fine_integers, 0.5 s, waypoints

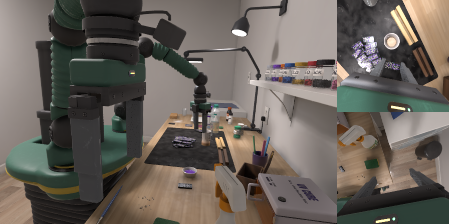R 374 -474 274, 0 0 -100, 0 -100 0, 110. L 432 316 110, 5 3 -100, 76 -66 2, 49. Base. Camera 504 -711 407, -23 95 -20, 97 24 2
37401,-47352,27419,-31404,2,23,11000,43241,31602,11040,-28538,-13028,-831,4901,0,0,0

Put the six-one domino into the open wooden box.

37363,-47386,27414,-31381,3,25,11000,54333,18235,11724,-31331,-3677,-1907,3922,-1,-8,-1
